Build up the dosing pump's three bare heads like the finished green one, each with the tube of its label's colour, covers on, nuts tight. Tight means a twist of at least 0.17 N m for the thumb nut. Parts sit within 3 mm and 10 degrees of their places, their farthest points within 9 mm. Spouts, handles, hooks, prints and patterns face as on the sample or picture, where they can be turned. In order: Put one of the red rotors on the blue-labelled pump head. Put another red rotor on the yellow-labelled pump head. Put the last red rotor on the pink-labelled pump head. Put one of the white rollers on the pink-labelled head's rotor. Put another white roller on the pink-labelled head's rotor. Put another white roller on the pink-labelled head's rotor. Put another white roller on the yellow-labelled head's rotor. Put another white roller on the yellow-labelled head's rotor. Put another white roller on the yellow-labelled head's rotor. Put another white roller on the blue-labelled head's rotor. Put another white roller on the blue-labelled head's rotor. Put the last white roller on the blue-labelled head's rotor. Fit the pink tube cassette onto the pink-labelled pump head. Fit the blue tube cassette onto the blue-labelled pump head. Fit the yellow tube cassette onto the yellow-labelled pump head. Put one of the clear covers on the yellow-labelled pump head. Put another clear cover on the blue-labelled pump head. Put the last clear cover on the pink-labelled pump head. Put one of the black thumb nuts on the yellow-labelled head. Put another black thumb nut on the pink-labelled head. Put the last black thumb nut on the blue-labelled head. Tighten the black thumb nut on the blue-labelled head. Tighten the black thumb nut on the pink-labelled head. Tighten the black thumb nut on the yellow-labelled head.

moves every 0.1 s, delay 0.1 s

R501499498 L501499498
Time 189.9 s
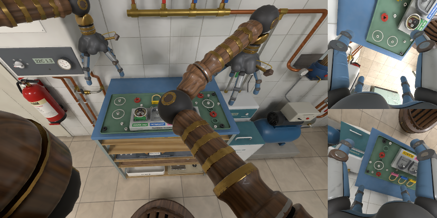C548 R584605381500600500405500532195t500390679i609500679m500609679r391500679e510577321 L422598408500600500595500468195t500610679i610500679m500390679r390500679e362526322

R506499497500501500500e501495501
R515499496500503500500e503486503
R527499494500505500500e507474506
R539499491500507500500e511462508
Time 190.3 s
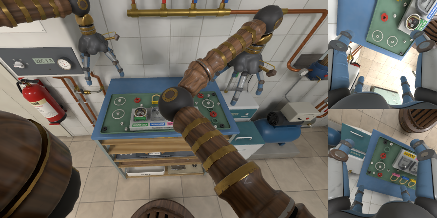C548 R588605380500600500406500535195t500390679i609500679m500609679r391500679e511574321 L422598408500600500595500468195t500610679i610500679m500390679r390500679e362526322

R547499488500508500500e518455509
R550499486501509500500e523455509
R551499483500509499500e527467509
R551499481500509499500e530485510
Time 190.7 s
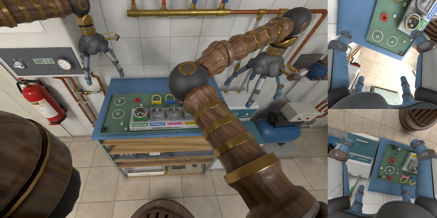C548 R608605376498600500411498546195t500390679i609500679m500609679r391500679e518556325 L422599408500600500595500468195t500610679i610500679m500390679r390500679e362527322

R550499480500510499500e532498511
R550499479500510499500e534502511
R549499477500510499500e535502510
R548499475500509499500e536502509
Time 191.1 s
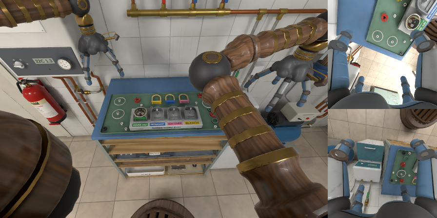C548 R629605367499600500419499558195t500390679i609500679m500609679r391500679e532551329 L422598408500600500595500468195t500610679i610500679m500390679r390500679e362526322

R547499473500509499500e534500507
R546500472500510499500e536499506
R544500470500510500500
R543499469500509500500
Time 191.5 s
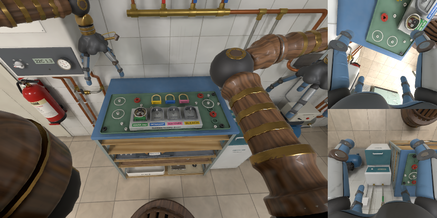C548 R649605356500600500428500570195t500390679i609500679m500609679r391500679e547550332 L422598408500600500595500468195t500610679i610500679m500390679r390500679e362527322

R542499467500509499500
R542500466500509499500e536501501
R540500464500509500500e535497499
R539500463500510500500
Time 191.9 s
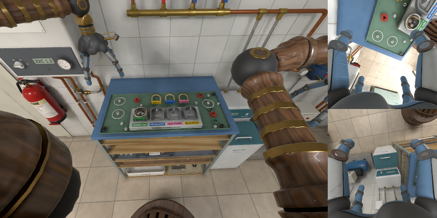C548 R667605342499600500438500579195t500390679i609500679m500609679r391500679e563551333 L422598408500600500595500468195t500610679i610500679m500390679r390500679e362527322

R537500461500510499500
R536500460500509499500
R535500459500509500500e536498494
R534499458500509500500
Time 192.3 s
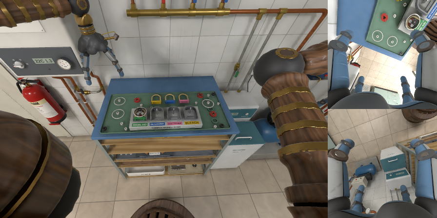C548 R683605325500600500450500587195t500390679i609500679m500609679r391500679e579550332 L422598408500600500595500468195t500610679i610500679m500390679r390500679e361527322

R532499457500509499500
R530500456500510499500
R527501456500510500500e533500490
R525500456500509500500e532499489
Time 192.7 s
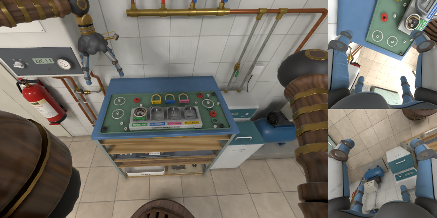C548 R696605307500600500464500593195t500390679i609500679m500609679r391500679e594549328 L422598408500600500595500468195t500610679i610500679m500390679r390500679e361527322

R522500461500507500500e526499490
R517500467499506499500
R512500476499505499500 L500499499
R508500485500503500500
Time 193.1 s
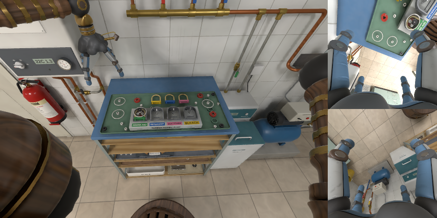C548 R705605292500600500474500596195t500390679i609500679m500609679r391500679e606549324 L421598408500600500595500468195t500610679i610500679m500390679r390500679e361527322

R504500492500501500500
hold
hold
hold
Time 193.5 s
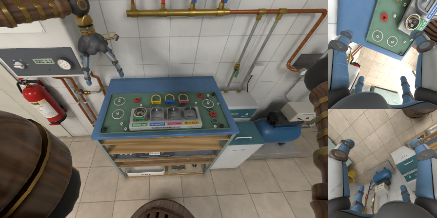C548 R706605289500600500475500597195t500390679i609500679m500609679r391500679e610549323 L421598408500600500595500468195t500610679i610500679m500390679r390500679e361527322

hold
hold
R501499497
hold
hold
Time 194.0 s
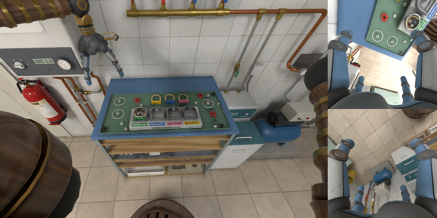C548 R706605289500600500475500597195t500390679i609500679m500609679r391500679e610549323 L421598408500600500595500468195t500610679i610500679m500390679r390500679e361527322

R500500499
hold
B500499501
B503494505
B508484512
B513473519
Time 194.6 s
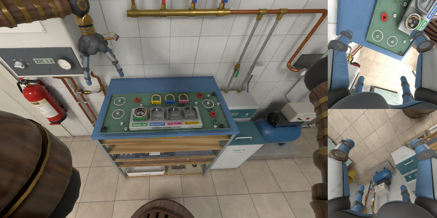C548 R706605289500600500475500597195t500390679i609500679m500609679r391500679e610549323 L422599409500600500595500468195t500610679i610500679m500390679r390500679e362527323

B518464526
B523456532
B526450538
B528445542
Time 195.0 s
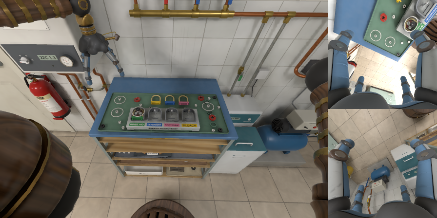C548 R707605289500600500475500597195t500390679i609500679m500609679r391500679e611549323 L422598409500600500595500468195t500610679i610500679m500390679r390500679e362527323

B530443544
B531443544
B530444543
B528447540
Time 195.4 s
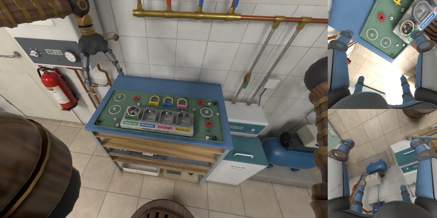C548 R706605289500600500475500597195t500390679i609500679m500609679r391500679e610549323 L421598409500600500595500468195t500610679i610500679m500390679r390500679e361527323

B525452537
B521458532
B517466526
B512476518
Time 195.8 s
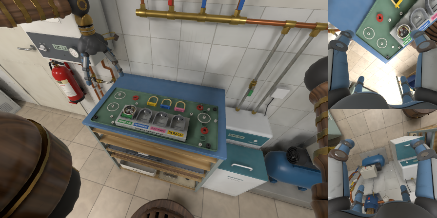C548 R706606289500600500475500597195t500390679i609500679m500609679r391500679e609549322 L421598408500600500595500468195t500610679i610500679m500390679r390500679e360527322

B507486511
hold
hold
hold
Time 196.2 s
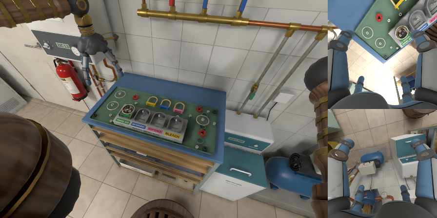C548 R706605289500600500475500597195t500390679i609500679m500609679r391500679e608549322 L421598408500600500595500468195t500610679i610500679m500390679r390500679e360527322

hold
hold
hold
hold
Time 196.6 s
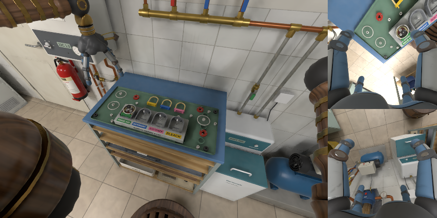C548 R706605289500600500475500597195t500390679i609500679m500609679r391500679e610549323 L421599409500600500595500468195t500610679i610500679m500390679r390500679e362527322

hold
hold
hold
R500500499
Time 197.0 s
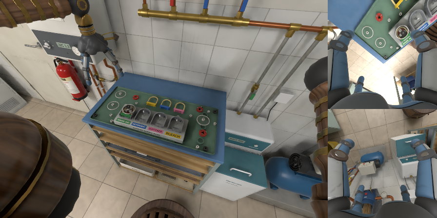C548 R706605289500600500475500597195t500390679i609500679m500609679r391500679e610549323 L421598408500600500595500468195t500610679i610500679m500390679r390500679e361527322

R501501499e500500501 L501500499e502500505
Re500498501 Le501497505
Re499496501 Le501495505
R500499498e499496501 L500498498e501495505
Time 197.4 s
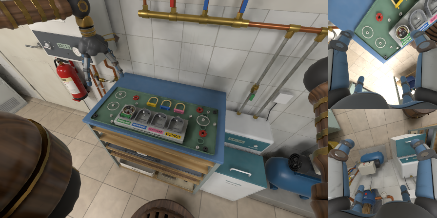C548 R706607289500600500475500597195t500390679i609500679m500609679r391500679e610550323 L421600409500600500595500468195t500610679i610500679m500390679r390500679e361528323

Re499498501 Le501497504
hold
hold
R500500499
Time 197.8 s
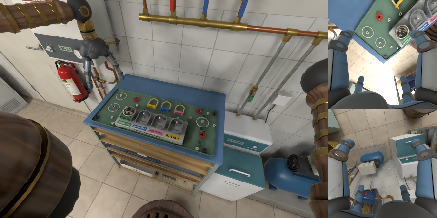C548 R706610289500600500475500597195t500390679i609500679m500609679r391500679e610552323 L421603408500600500595500468195t500610679i610500679m500390679r390500679e361529323

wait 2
Li502500500r498500500
Li510500496r490500496
Li517500492r483500492
Li522500488r478500488
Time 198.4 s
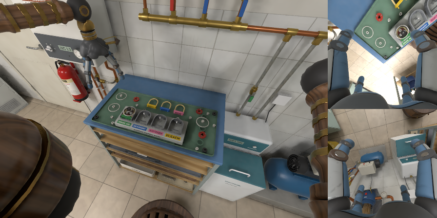C548 R706610289500600500475500597195t500390679i609500679m500609679r391500679e609552323 L421603408500600500595500468195t500610679i613500678m500390679r387500678e361529323

Li523500486r477500486
Li519500486r481500486
Li512500490r488500490
hold
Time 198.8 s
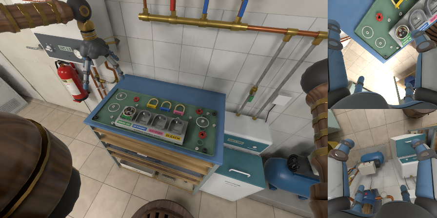C548 R706610289500600500475500597195t500390679i609500679m500609679r391500679e609552323 L421603408500600500595500468195t500610679i640500663m500390679r360500663e361529323

hold
L507499502500494500500t500495500m500505500
L514499507500487500500t500490500i501500500m500511500r499500500
L521499512500480500500t500488500m500512500
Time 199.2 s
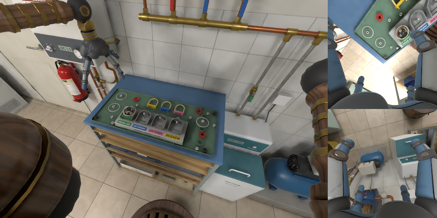C548 R706610289500600500475500597195t500390679i609500679m500609679r391500679e610552323 L422603409500600500596500472195t500608679i645500657m500391679r355500657e361529324

L525499515500474500500t500491500m500511500
L528499516501472500500t500493500m500511500
L528499516501472500500t500495500m500511500
L527501515500473500500t500495500m500511500
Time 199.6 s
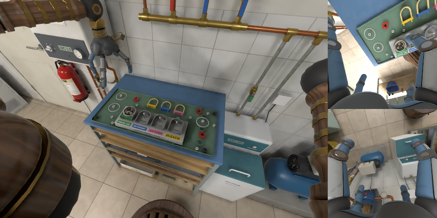C548 R706610289500600500475500597195t500390679i609500679m500609679r391500679e609552323 L432604416500600500600500508169t500595679i646500657m500407679r354500657e369526332

L526504515500473500500t500494500m500511500e522508525
L524511514501472500500t500492500m500511500e517520525
L521518512501472500500t500492500m500512500
L516524510501472500500t500492500m500512500
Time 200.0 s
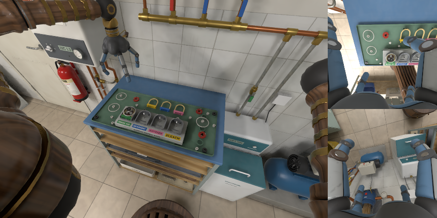C548 R706610289500600500475500597195t500390679i609500679m500609679r391500679e609552323 L444606423500600499588500548147t500587679i646500657m500420679r354500657e377529341

L513526507501473500500t500492500m500512500
L511528505501473500500t500492500m500512500
L509529504501472500500t500492500m500512500
L506530503501472500500t500492500m500512500
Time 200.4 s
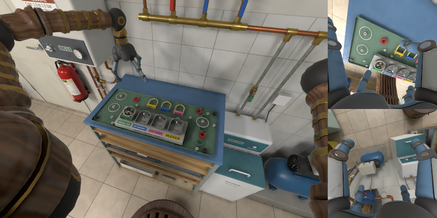C548 R706610288500600500475500597195t500390679i609500679m500609679r391500679e609552323 L450618427500600500560500580123t500577679i646500657m500435679r354500657e383533347

L505530502500472500500t500490500m500512500
L505531501500472500500t500489500m500513500
L503531501501472500500t500488500m500513500
L502531501501473500500t500488500m500513500
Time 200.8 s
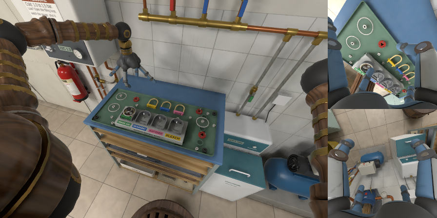C548 R706610288500600500475500597195t500390679i609500679m500609679r391500679e609552323 L452632428500600499520501598096t500565679i646500657m500449679r354500657e386538351

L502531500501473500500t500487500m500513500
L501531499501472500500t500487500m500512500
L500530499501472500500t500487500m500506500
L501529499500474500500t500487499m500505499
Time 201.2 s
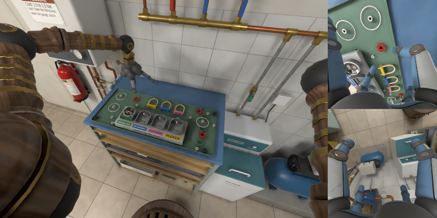C548 R706610288500600500475500597195t500390679i609500679m500609679r391500679e609552323 L453646429500600500478500598065t500549679i646500657m500464679r354500657e388543353

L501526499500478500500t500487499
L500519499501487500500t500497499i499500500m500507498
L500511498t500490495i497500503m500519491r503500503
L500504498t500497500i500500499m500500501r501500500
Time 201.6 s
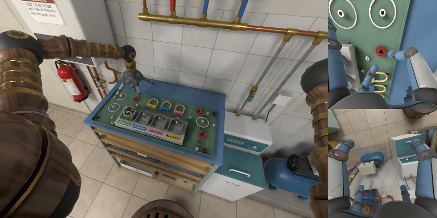C548 R706610288500600500475500597195t500390679i609500679m500609679r391500679e609552323 L453658429500600500448500586045t500534678i646500658m500470678r354500657e389548355

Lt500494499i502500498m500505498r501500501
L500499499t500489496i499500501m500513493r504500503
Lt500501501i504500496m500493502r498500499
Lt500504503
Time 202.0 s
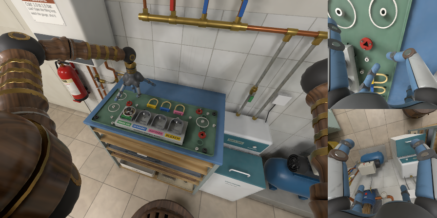C548 R706610288500600500475500597195t500390679i609500679m500609679r391500679e609552323 L453659429500600500448500586027t500527676i641500662m500480674r356500659e389549355

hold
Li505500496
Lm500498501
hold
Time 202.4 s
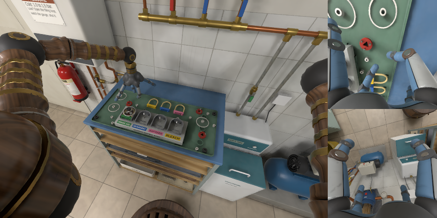C548 R706610288500600500475500597195t500390679i609500679m500609679r391500679e609552323 L453659429500600500449500586041t500530679i641500662m500470678r354500658e389549355

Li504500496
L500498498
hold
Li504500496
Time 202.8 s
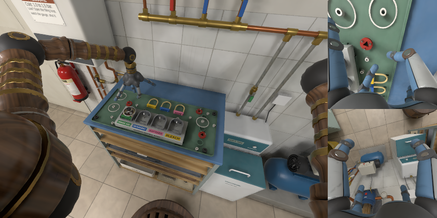C548 R706610288500600500475500597195t500390679i609500679m500609679r391500679e609552323 L453659429500600500449500586042t500531679i643500660m500469679r354500658e389548355

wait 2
L497495496
L493491493i504500496
L485491486500501500500
L479495480499503500500
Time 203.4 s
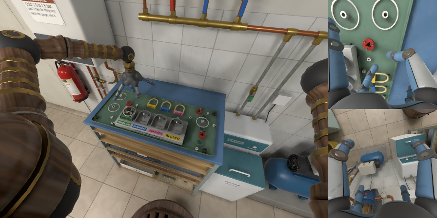C548 R706610288500600500475500597195t500390679i609500679m500609679r391500679e609552323 L451657427500600501449499586042t500531679i643500660m500469679r354500658e387547354

L478500480499504500500
L482504483499504499500
L490506489500503500500
L496506495500501500500
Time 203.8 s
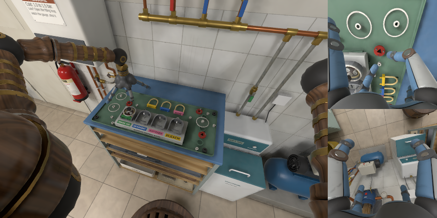C548 R706610289500600500475500597195t500390679i609500679m500609679r391500679e609552323 L443657419500600500453500589042t500531679i643500660m500469679r354500658e379545348

L499503498
hold
hold
hold
hold
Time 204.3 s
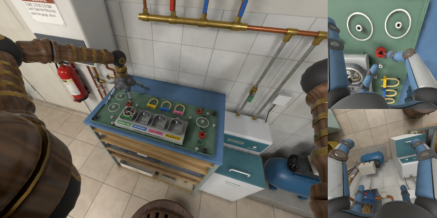C548 R706610289500600500475500597195t500390679i609500679m500609679r391500679e609552323 L442659419500600500454500589042t500531679i643500660m500469679r354500658e378545347

hold
L500506499500501500500
L500512498500502500500
L500515498
L500515499501502500500
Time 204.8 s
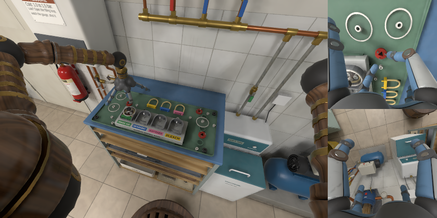C548 R706610289500600500475500597195t500390679i609500679m500609679r391500679e609552323 L442662419500600499455501589042t500531679i643500660m500469679r354500658e378547348

L500513499
L500508499
L500503498500501501500
hold
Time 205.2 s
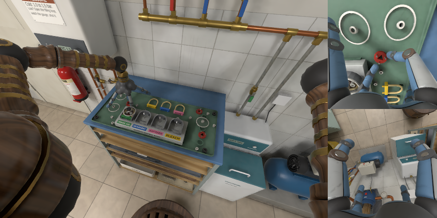C548 R706610289500600500475500597195t500390679i609500679m500609679r391500679e609552323 L442667419500600500457500590042t500531679i643500660m500469679r354500658e379550348

L501499499500500500500
L500499499
Lt500497500i503500497m500503500
Lt500495500m500505500
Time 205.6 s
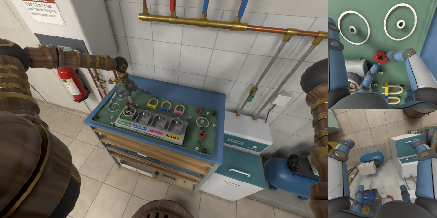C548 R706610289500600500475500597195t500390679i609500679m500609679r391500679e609552323 L442668419500600500457500590042t500531679i643500660m500469679r354500658e379551349

Lt500495500m500505500
Lt500495500m500505500
Lt500495500m500505500
Lt500497499i503500497m500505498r501500501
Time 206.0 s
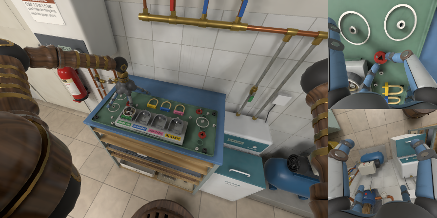C548 R706610289500600500475500597195t500390679i609500679m500609679r391500679e609552323 L442668419500600500457500590032t500525679i643500661m500474679r354500658e379550349

Lt500494496i499500500m500510494r506500505
Lt500491494i496500504m500515491r507500506
L500498499i494500505m500514493r508500506
L500490499i494500505r508500506
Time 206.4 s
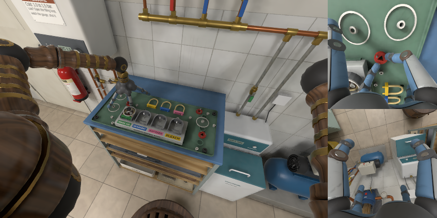C548 R706610289500600500475500597195t500390679i609500679m500609679r391500679e609552323 L442668419500600500457500590028t500524678i638500664m500476678r359500662e379550349

L501481498500501500500t500491496i494500505r508500506
L502474497500505500500i495500504r508500505
L502471496500511500500i496500503r508500505
L503471495500520500500r508500505
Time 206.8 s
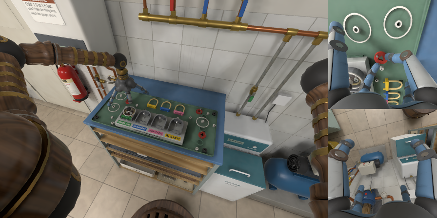C548 R706610288500600500475500597195t500390679i609500679m500609679r391500679e609552323 L442661418500600500460500592028t500523678i632500669m501476678r368500668e378546347

L505473493500526500500r508500505
L507476490500529500500r509500505
L508477488500530500500
L510480486500529500500
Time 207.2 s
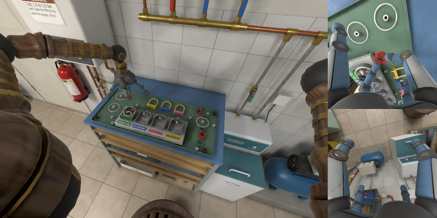C548 R706610289500600500475500597195t500390679i609500679m500609679r391500679e609552323 L444649416500600500495500600028t500523678i629500671m501476678r378500674e377540345

L512483483499529500500r503500501
L513486481499529500500
L514489480500529500500
L515491479500529500500
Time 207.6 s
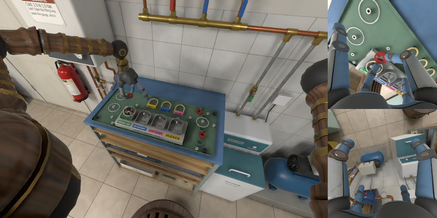C548 R706610289500600500475500597195t500390679i609500679m500609679r391500679e609552323 L449642409499600500539500592028t500523678i629500671m501476678r383500677e376537343

L516494479499529500500
L516497478499529500500
L516498478499529500500
L515499478500529500500
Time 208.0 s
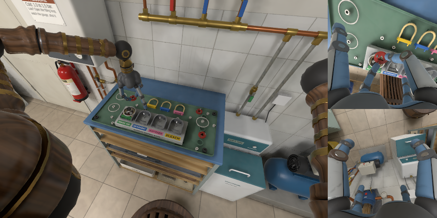C548 R706610289500600500475500597195t500390679i609500679m500609679r391500679e609552323 L456640400499600500575500566028t500523678i629500671m501476678r383500677e375536342

L515500478500529499500
L516501478499529499500
L516501478499529500500
L516502479500529500500
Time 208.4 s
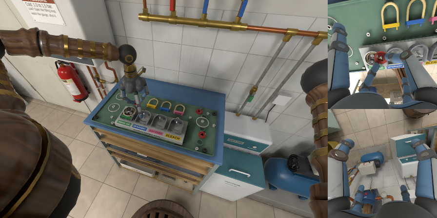C548 R706610289500600500475500597195t500390679i609500679m500609679r391500679e609552323 L463640391500600500596500526028t500523678i629500671m501476678r383500677e376537343

L515504479500529500500m498514494r501500500
L514506479499528500500
L513509481499526500500
L508510488500516499500
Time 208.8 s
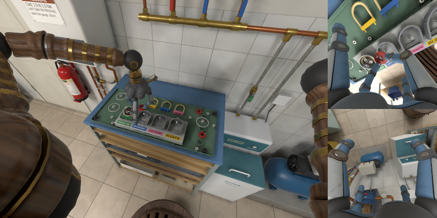C548 R706610289500600500475500597195t500390679i609500679m500609679r391500679e609552323 L469642382499600500598501482028t500523678i629500671m499476679r384500677e377538345

L503509494
L500505497
Lm500514493
hold
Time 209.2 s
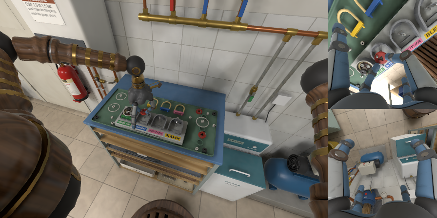C548 R706610289500600500475500597195t500390679i609500679m500609679r391500679e609552323 L472646379500600500595500468028t500523678i629500671m499476679r385500677e378541346

hold
hold
L499501501500499501500
L498503502500498501500
L498506501
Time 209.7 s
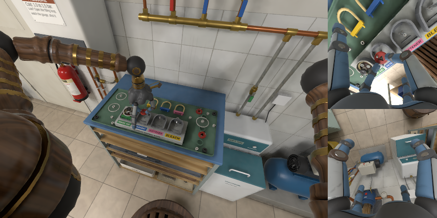C548 R706610289500600500475500597195t500390679i609500679m500609679r391500679e609552323 L472646379499600500595501470028t500523678i629500671m499476679r385500677e378541347

L499508499
L500512498m501514493
L500515498
L500515499
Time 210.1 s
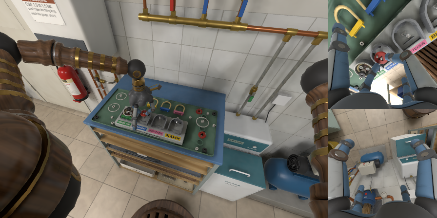C548 R706610289500600500475500597195t500390679i609500679m500609679r391500679e609552323 L471651379499600500595501470027t500523678i629500671m500476679r385500677e379543347

L500513499
L500510499e500513503
L500507499e501511503
L499504499
